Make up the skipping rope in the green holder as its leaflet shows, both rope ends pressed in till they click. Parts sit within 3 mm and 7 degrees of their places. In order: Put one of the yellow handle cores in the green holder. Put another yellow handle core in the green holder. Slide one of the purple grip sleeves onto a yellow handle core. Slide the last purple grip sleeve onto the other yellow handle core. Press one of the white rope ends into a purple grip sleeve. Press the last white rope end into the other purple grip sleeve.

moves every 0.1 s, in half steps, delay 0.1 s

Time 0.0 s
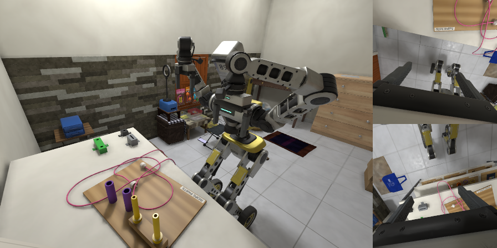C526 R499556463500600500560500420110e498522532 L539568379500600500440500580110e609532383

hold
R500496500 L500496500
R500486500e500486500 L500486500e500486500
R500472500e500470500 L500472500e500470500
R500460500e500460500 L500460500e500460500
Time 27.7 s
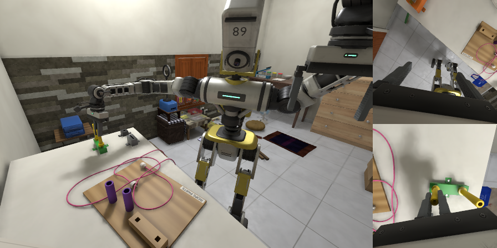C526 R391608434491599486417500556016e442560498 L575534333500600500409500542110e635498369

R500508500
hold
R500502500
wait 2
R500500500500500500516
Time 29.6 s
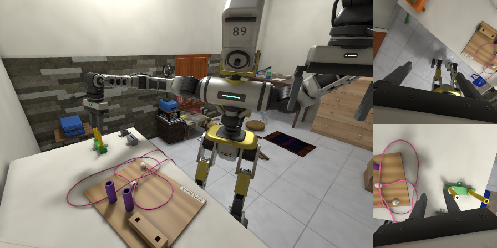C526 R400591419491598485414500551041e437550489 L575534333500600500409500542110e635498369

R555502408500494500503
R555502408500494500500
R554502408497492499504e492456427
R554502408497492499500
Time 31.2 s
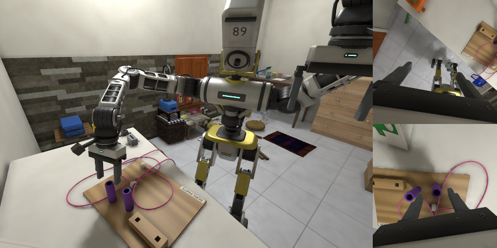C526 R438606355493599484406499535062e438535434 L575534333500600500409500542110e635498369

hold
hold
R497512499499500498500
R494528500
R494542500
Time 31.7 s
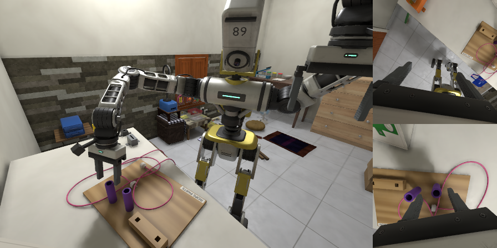C526 R438607355494598484406500535062e438536434 L575534333500600500409500542110e635498369

R496548499
R500542500
R502530499498498501500
R500514500
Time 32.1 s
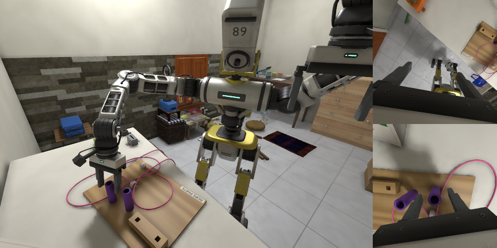C526 R437617355494599484406500535062e438540433 L575534333500600500409500542110e635498369

R501506502500500500500
hold
R500500500500500500460
R500498500500500500460
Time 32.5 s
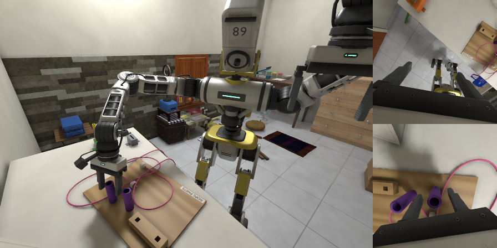C526 R437619355494598483406500535062e438541433 L575534333500600500409500542110e635498369

R500498500500500500460
R500500500500500500473
hold
hold
R498480501
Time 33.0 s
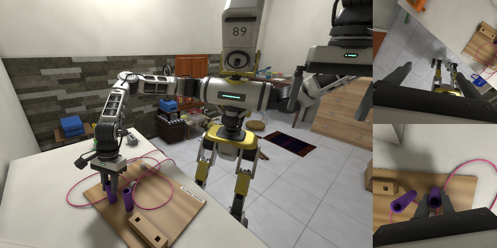C526 R437619355494598483406500535027e438541433 L575534333500600500409500542110e635498369

R497454503
R495426510
R490410520
R480408534
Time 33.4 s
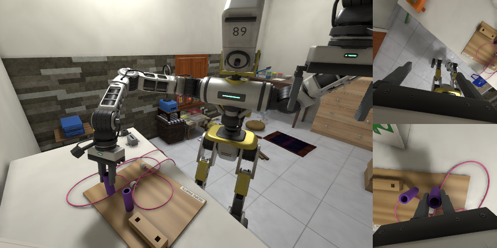C526 R436607357494598483406500535027e437537435 L575534333500600500409500542110e635498368

R470416550e491470556
R460436570
R452458584
R446478590
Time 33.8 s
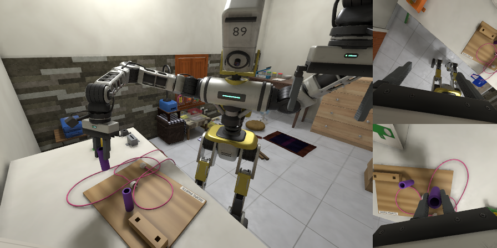C526 R429591369494598483406500535027e435532448 L575534333500600500409500542110e635498369

R445486592
R445488594
R445488594
R445490592
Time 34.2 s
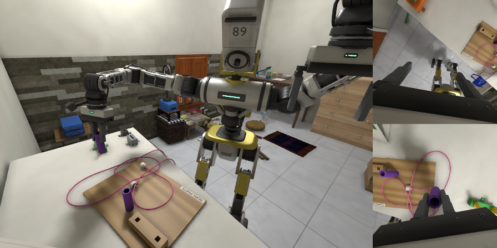C526 R417587390494598483406501535027e433537468 L575534333500600500409500542110e635498368

R445490592
R445488592
R445488594
R445488594
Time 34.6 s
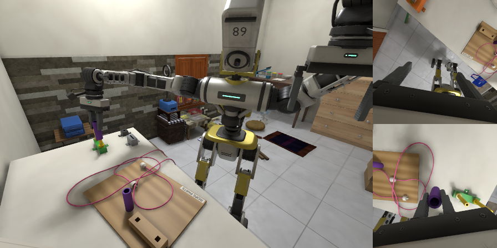C526 R406585410494598483406501535027e435546483 L575534333500600500409500542110e635498368

R445488592
R445488592
R445488592
R445490592e510524518 Le499500498
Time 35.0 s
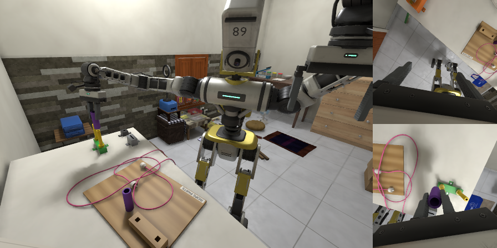C526 R394582430494598483406501535027e439552492 L575534333500600500409500542110e635498369

R445492592
R447500587
R453512579
R467520553501500502500
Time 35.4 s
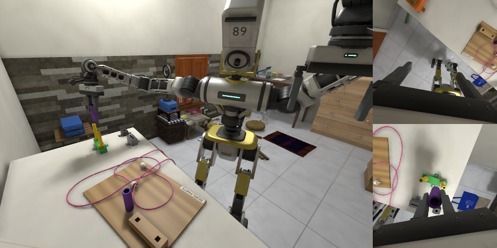C526 R382581450495598483406501535027e441556495 L575534333500600500409500542110e635498368

R482524527
R492516509
hold
R500500500
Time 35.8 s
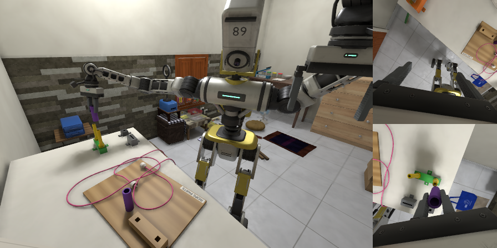C526 R379585456494598483406500535027e441558497 L575534333500600500409500542110e635498368

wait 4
R499500496
R497500492
R497500491
R496500489
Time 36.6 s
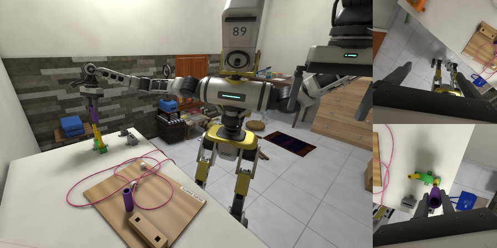C526 R379585455494598483406500535027e441557496 L575534333500600500409500542110e635498368

R494500489
R494500489
R496500489
R497502491
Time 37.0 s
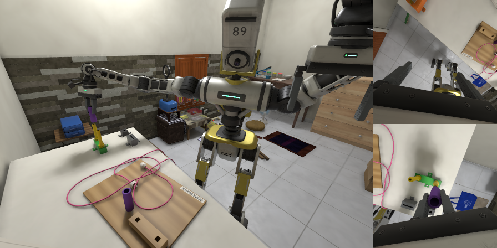C526 R378585453494598483406500535027e440556495 L575534333500600500409500542110e635498368

R499508496
R500510500
R500512500
R500512500
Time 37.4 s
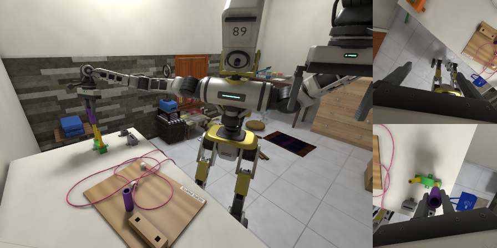C526 R377587452494598483406500535027e440555495 L575534333500600500409500542110e635498368

R500512500
R500510500
R500510500
R500510500
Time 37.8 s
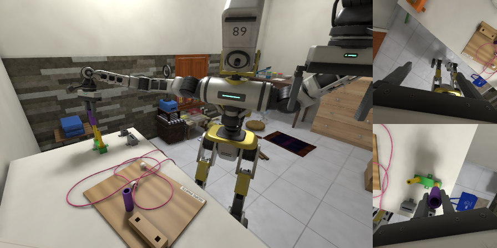C526 R377589451494598483406500535027e441556495 L575534333500600500409500542110e635498368

R500508500
hold
hold
hold
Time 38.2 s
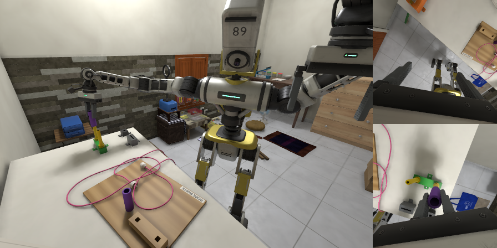C526 R377591452494598483406500535027e441556496 L575534333500600500409500542110e635498368

R500512500
R500530500e503514503
R500546500
R500556500
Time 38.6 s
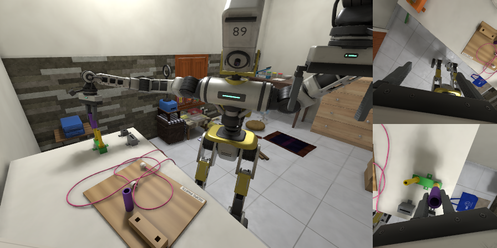C526 R377595451494598483406500535027e441557496 L575534333500600500409500542110e635498368

R500560500
R500556500
R500542500
R501528502
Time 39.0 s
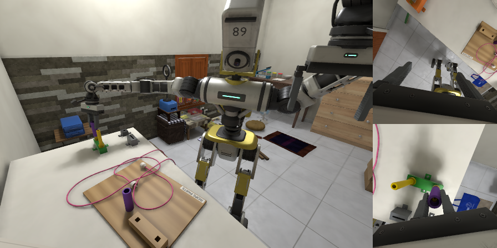C526 R377606451494598483406500535027e442559498 L575534333500600500409500542110e635498368

R500514500
R500506500501500502517
hold
hold
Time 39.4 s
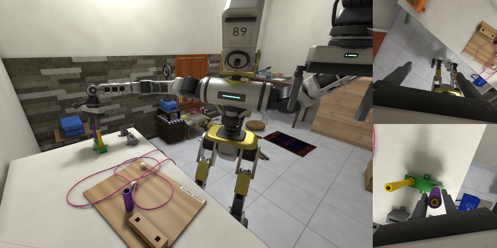C526 R377610452493598483406499535044e443560498 L575534333500600500409500542110e635498368

hold
R500498500
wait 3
R500478500
R501454497
R510432486
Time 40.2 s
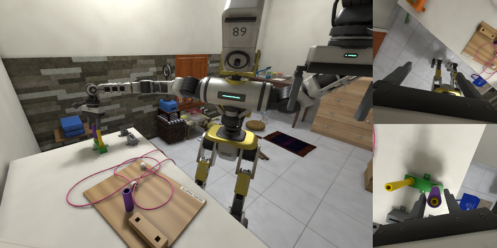C526 R377608452493598483406499535044e443560498 L575534333500600500409500542110e635498368

R522420471501500497503e494494487
R540436449
R555462426
R564486415
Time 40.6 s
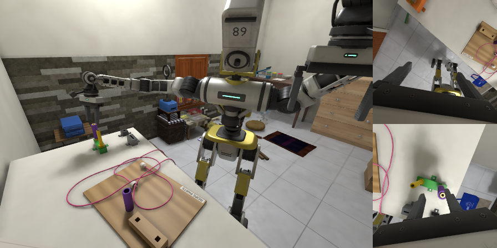C526 R382593445494598483406500535047e441558496 L575534333500600500409500542110e635498368

R566496413500500500500
R566500413
R567502412499500498504
R567502412
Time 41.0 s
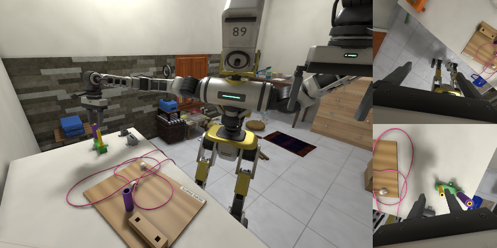C526 R394592429493598484406499535047e439554493 L575534333500600500409500542110e635498368

R567502412500500500505
R566502413
R566502413e487456448
R566502414e488450439
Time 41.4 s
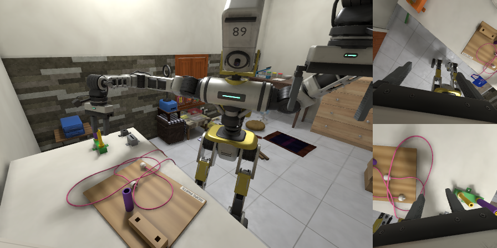C526 R410592407493599484406499535052e436547484 L575534333500600500409500542110e635498368

R566500413497500499503
R566502413
R566502413
R566502413
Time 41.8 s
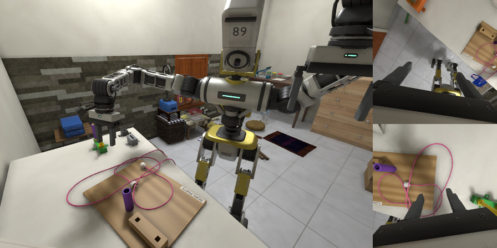C526 R425593388494599484406500535055e433537469 L575534333500600500409500542110e635498368

R567500412500500500503
R567502412
R566504413e524474408
R564508413e530480408
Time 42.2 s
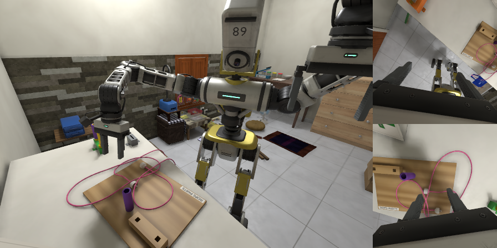C526 R439593369494599485406500535058e435531449 L575534333500600500409500542110e635498368

R563516418498500501503e531494411
R554538429e529508423
R541556446499500498500
R523554469
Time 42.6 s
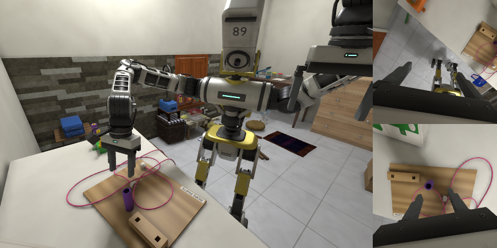C526 R452596353493599484406499535061e442529430 L575534333500600500409500542110e635498368

R510540486
R503520495
hold
hold
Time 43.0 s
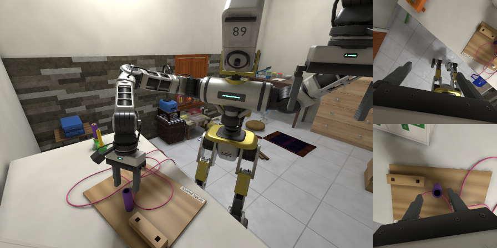C526 R456606347494599484406500535061e444533424 L575534333500600500409500542110e635498368

hold
hold
R496514501
R492528503499500503500
R492542503
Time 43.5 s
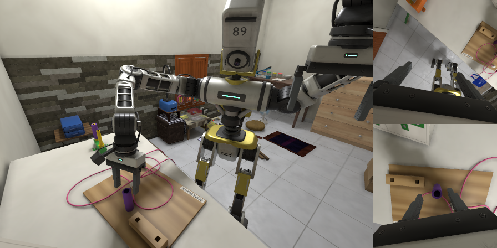C526 R456608347494599484406500535061e444533424 L575534333500600500409500542110e635498368

R496548501
R498542501
R500530500
R500516500
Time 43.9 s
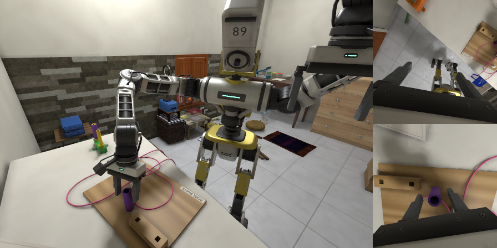C526 R455617347493598484406499535061e444537423 L575534333500600500409500542110e635498368

hold
hold
R500498500500500500460
R500498500500500500460
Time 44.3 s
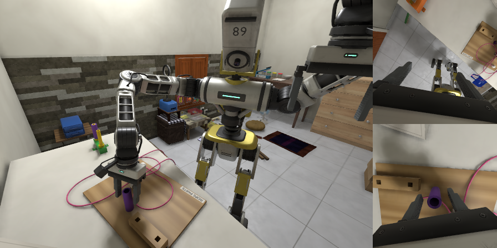C526 R455619348493598484406499535061e444538422 L575534333500600500409500542110e635498368

R500500500500500500460
R500500500500500500473
hold
hold
R500480500
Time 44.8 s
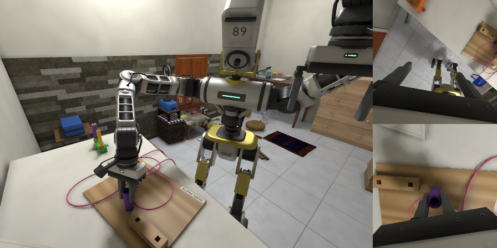C526 R455619348493598484406499535026e444538422 L575534333500600500409500542110e635498368

R499458503
R495432510
R487416519e494458532
R479410530
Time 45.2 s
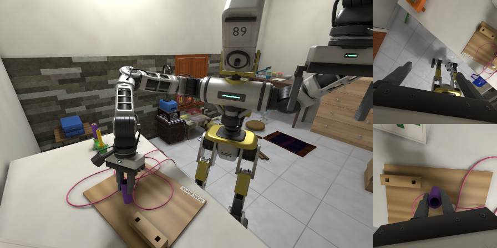C526 R454608349493598483406500535026e443535425 L575534333500600500409500542110e635498368

R470416544
R459436560
R449456574
R443474582
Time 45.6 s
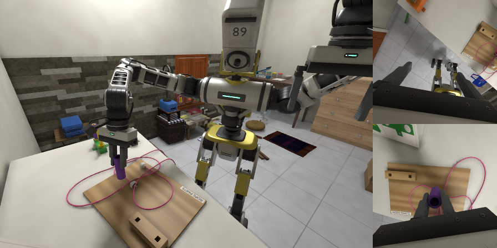C526 R446592360493598483406500535026e439528437 L575534333500600500409500542110e635498368

R442484585
R442488585
R440488586e489522588
R440490586
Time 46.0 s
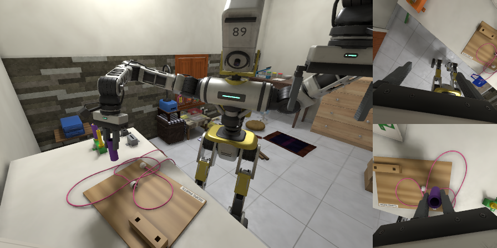C526 R434588378493598483406500535026e434531457 L575534333500600500409500542110e635498368

R442488585
R442488585
R442488585
R440490586
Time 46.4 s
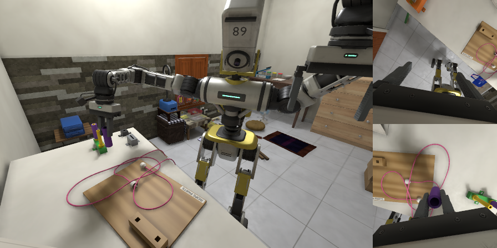C526 R421585397494598483406500535026e434539475 L575534333500600500409500542110e635498368

R440488586
R440488586
R440488586
R440490586
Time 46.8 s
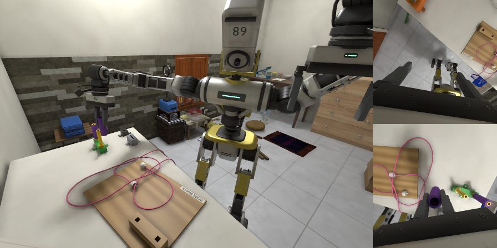C526 R409583416494598483406500535026e437549488 L575534333500600500409500542110e635498368

R442492585500500500500
R445500580e513534521
R451510569
R467520545
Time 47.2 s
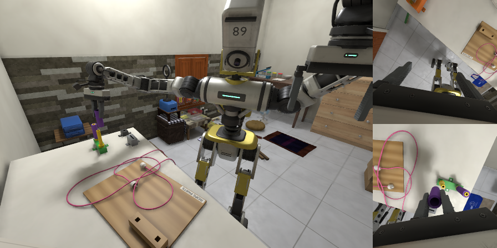C526 R398582432494598483406500535026e440557495 L575534333500600500409500542110e635498368

R482524523
R492516509
hold
hold
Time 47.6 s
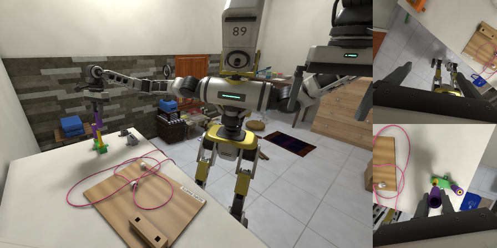C526 R393586439494598483406500535026e442560497 L575534333500600500409500542110e635498368

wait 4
R499500496
R497500492
R497500491
R494500489
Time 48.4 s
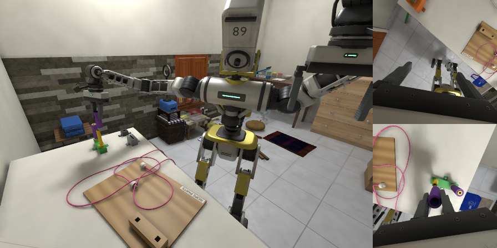C526 R393586438494598483406500535026e441559496 L575534333500600500409500542110e635498368

R494500489
R497502491
R497502491
R496500489
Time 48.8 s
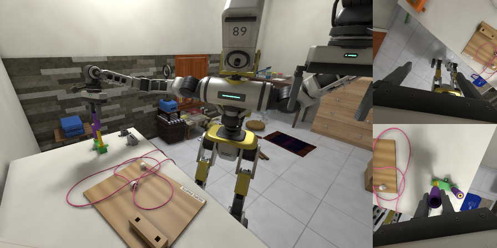C526 R392586435494598483406500535026e440557495 L575534333500600500409500542110e635498368

R497502492
R499508496
R500512500
R500512500
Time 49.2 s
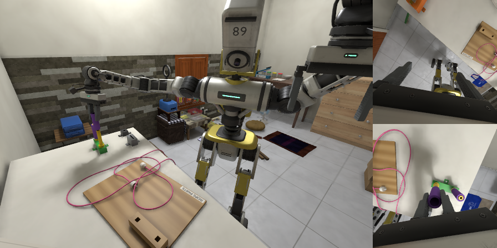C526 R391587434494598483406500535026e440556494 L575534333500600500409500542110e635498368

R500512500
R500512500
R501510502
R500506500
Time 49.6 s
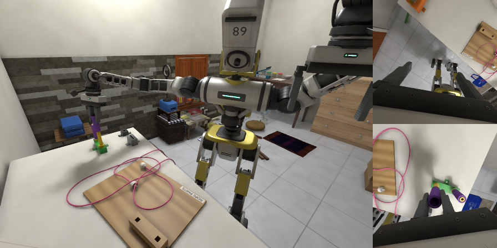C526 R391590434494598483406500535026e440557495 L575534333500600500409500542110e635498368

hold
R500500500
hold
R500500500
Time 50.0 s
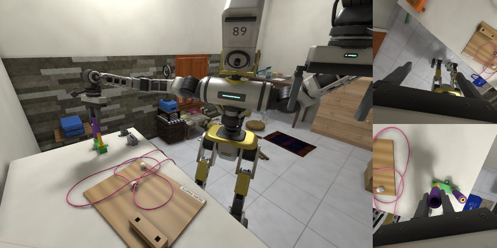C526 R391590434494598483406500535026e440557495 L575534333500600500409500542110e635498368

hold
R500504500
R500518500
R500534500
R500548500
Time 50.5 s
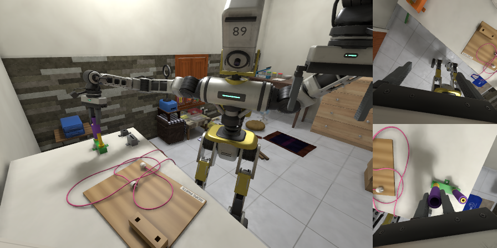C526 R391592434494598483406500535027e441557495 L575534333500600500409500542110e635498368

R500556500e507518508
R500558500e504512505
R500554500e505500509
R501542502
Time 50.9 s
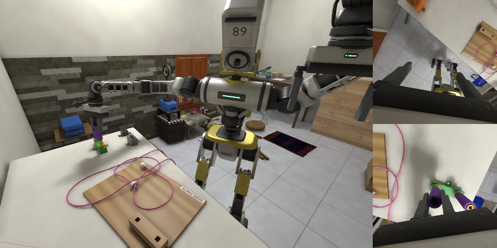C526 R391603434494598483406500535026e442560497 L575534333500600500409500542110e635498368

R500526500
R500512500
R500504500501500502517
R500500500
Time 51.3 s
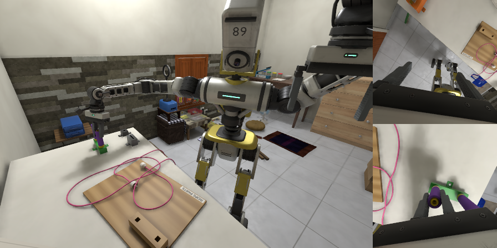C526 R391610434494598483406500535026e442559498 L575534333500600500409500542110e635498368

hold
hold
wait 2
R500480500
R502456499
